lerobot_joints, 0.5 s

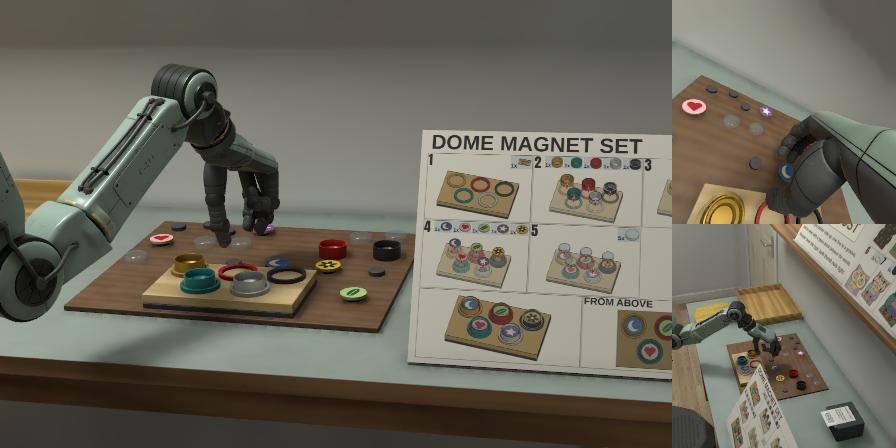R joints 22 10 114 3 -88 -4, 586 -171 82, -1 0 -100, 96 -29 -1, 51, tips 19 21 149, 31 91 150, 8 91 150, -13 48 79. Torso joints 632. Base. Camera -882 -771 622, 90 28 -32, 28 -96 -3
{"j1.pos": 21.8, "j2.pos": 10.4, "j3.pos": 113.8, "j4.pos": 2.9, "j5.pos": -87.8, "j6.pos": -3.9, "grip.pos": 44, "thumb_x.pos": 19.3, "thumb_y.pos": 20.8, "thumb_z.pos": 148.8, "index_x.pos": 30.9, "index_y.pos": 91.2, "index_z.pos": 149.9, "middle_x.pos": 8.2, "middle_y.pos": 91.0, "middle_z.pos": 149.7, "ring_x.pos": -13.5, "ring_y.pos": 48.3, "ring_z.pos": 78.9, "t1.pos": 631.6, "forward.pos": 0.0, "left.pos": 0.0, "turn_left.pos": 0.0}

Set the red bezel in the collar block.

{"j1.pos": 27.6, "j2.pos": 23.6, "j3.pos": 92.0, "j4.pos": 6.8, "j5.pos": -79.3, "j6.pos": -10.0, "grip.pos": 45, "thumb_x.pos": 19.1, "thumb_y.pos": 21.0, "thumb_z.pos": 148.8, "index_x.pos": 30.8, "index_y.pos": 90.6, "index_z.pos": 149.9, "middle_x.pos": 8.2, "middle_y.pos": 90.9, "middle_z.pos": 149.8, "ring_x.pos": -13.5, "ring_y.pos": 48.3, "ring_z.pos": 79.4, "t1.pos": 631.7, "forward.pos": 0.0, "left.pos": 0.0, "turn_left.pos": 0.0}
